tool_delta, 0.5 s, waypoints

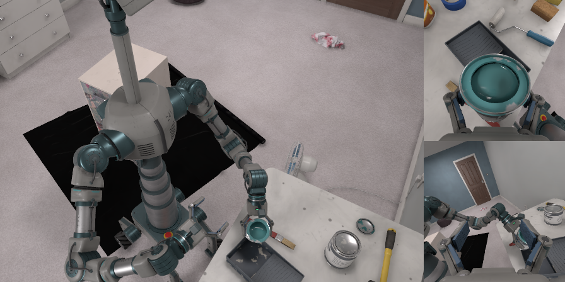R 1 996 530, 67 7 74, 69 30 -66, 96. L 160 1265 576, 1 76 -65, -100 0 -2, 86. Base. Camera 1399, -1 77 63, 100 1 0

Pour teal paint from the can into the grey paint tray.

R500500500500500500500 L503517500500486500484 B500500500
